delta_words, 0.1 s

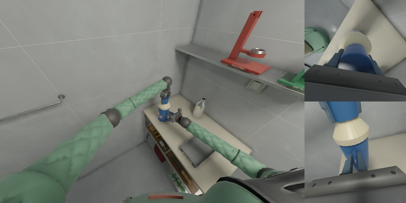R 159 745 638, -50 35 80, 85 0 53, 15. L 115 651 707, 0 100 0, 54 0 84, 69. Base. Camera 914, 0 68 73, 100 0 0

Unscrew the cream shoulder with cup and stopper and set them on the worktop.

R left 1 down 2 tipaway 0 close 15 L right 1 up 1 ccw 27 close 10 B500500500
